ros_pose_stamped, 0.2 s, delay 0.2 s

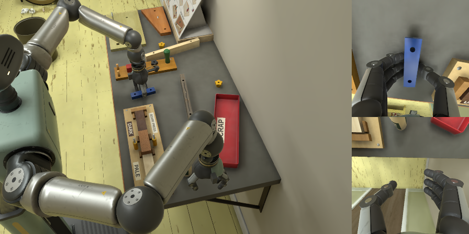R 562 -269 161, 0 2 -100, 100 -1 0, 60, tips 0 -39 145, 23 38 147, 0 38 147, -23 38 147. L 487 371 19, 0 1 -100, 1 -100 -1, 27, tips 0 24 145, 23 -21 146, 0 -21 147, -23 -21 147. Base. Camera 340 -758 1132, 17 63 -76, 95 -31 -5
right_pose: {position: {x: 0.5616, y: -0.2691, z: 0.1610}, orientation: {x: -0.710, y: -0.704, z: -0.006, w: 0.007}}
right_gripper: {position: 0.0596}
right_thumb: {thumb_x: 0.0000, thumb_y: -0.0394, thumb_z: 0.1449}
right_index: {index_x: 0.0230, index_y: 0.0375, index_z: 0.1468}
right_middle: {middle_x: 0.0000, middle_y: 0.0379, middle_z: 0.1465}
right_ring: {ring_x: -0.0230, ring_y: 0.0380, ring_z: 0.1466}
left_pose: {position: {x: 0.4868, y: 0.3708, z: 0.0194}, orientation: {x: -1.000, y: -0.005, z: -0.001, w: 0.003}}
left_gripper: {position: 0.0272}
left_thumb: {thumb_x: 0.0000, thumb_y: 0.0243, thumb_z: 0.1446}
left_index: {index_x: 0.0230, index_y: -0.0210, index_z: 0.1465}
left_middle: {middle_x: 0.0000, middle_y: -0.0207, middle_z: 0.1468}
left_ring: {ring_x: -0.0230, ring_y: -0.0206, ring_z: 0.1465}
base: {forward: 0.0000, left: 0.0000, turn_left: 0.000}

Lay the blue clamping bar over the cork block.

right_pose: {position: {x: 0.5616, y: -0.2692, z: 0.1610}, orientation: {x: -0.710, y: -0.704, z: -0.006, w: 0.007}}
right_gripper: {position: 0.0605}
right_thumb: {thumb_x: 0.0000, thumb_y: -0.0403, thumb_z: 0.1449}
right_middle: {middle_x: 0.0000, middle_y: 0.0384, middle_z: 0.1465}
right_ring: {ring_x: -0.0230, ring_y: 0.0384, ring_z: 0.1466}
left_pose: {position: {x: 0.4866, y: 0.3706, z: 0.0402}, orientation: {x: -1.000, y: -0.009, z: 0.000, w: 0.003}}
left_gripper: {position: 0.0092}
left_thumb: {thumb_x: 0.0000, thumb_y: -0.0063, thumb_z: 0.1310}
left_index: {index_x: 0.0230, index_y: -0.0050, index_z: 0.1405}
left_middle: {middle_x: 0.0000, middle_y: -0.0032, middle_z: 0.1404}
left_ring: {ring_x: -0.0230, ring_y: -0.0041, ring_z: 0.1410}
